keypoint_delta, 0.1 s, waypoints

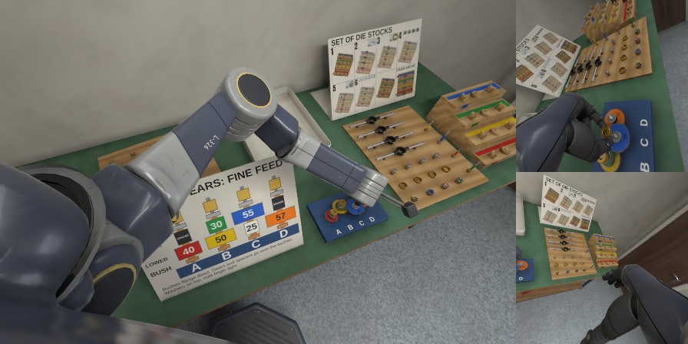R 525 289 134, 0 100 0, 40 0 92, 96, tips 15 -12 123, 21 106 124, 4 106 125, -13 107 122, -28 104 102. L 296 648 349, 0 100 0, -59 0 -81, 7, tips 15 -31 124, 15 -60 126, 7 -45 63, -10 -42 56, -22 -42 51. Base. Head 24 56. Camera 740, 0 83 56, 100 0 0

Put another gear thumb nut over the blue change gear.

R499500500501500501501499501 L500515500503499506495499495t500489497i502512496m500500500r500500500l501501501 B500500500 E497498
